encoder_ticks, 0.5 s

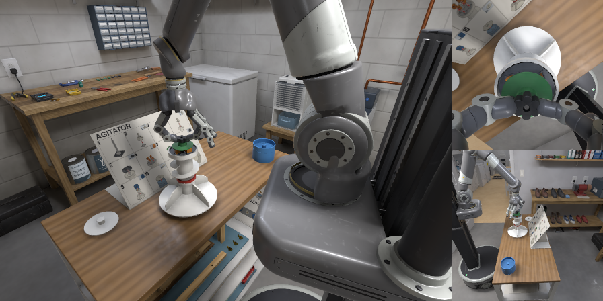R joints 3 17 -21 118 -5 54 108, 485 -168 259, 0 0 -100, -88 -48 0, 23, tips 0 -25 157, 30 108 170, 0 21 159, -30 94 176. Torso joints 796. Base. Camera 104 422 605, 31 -81 -49, -94 -35 -1
2086,2247,1812,3389,1986,2658,3274,23,0,-25,157,30,108,170,0,21,159,-30,94,176,796,0,0,2048

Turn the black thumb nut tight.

1989,2260,1702,3390,2032,2663,3863,8,0,-15,153,30,109,170,0,3,151,-30,94,176,797,0,0,2048
